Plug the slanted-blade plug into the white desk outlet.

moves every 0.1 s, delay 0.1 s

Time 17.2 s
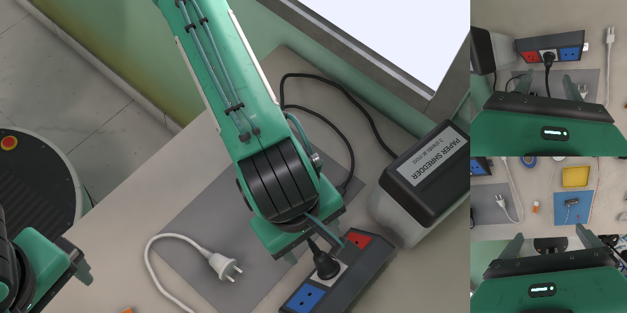C562 R451652281499600500441500419110e361607259 L529691320530595502419527448062e468621399

hold
hold
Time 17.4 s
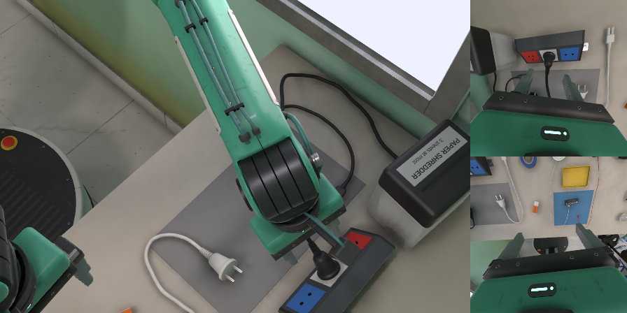C562 R451652281499600500441500419110e361607259 L529691320530595502419527448062e468621399

done
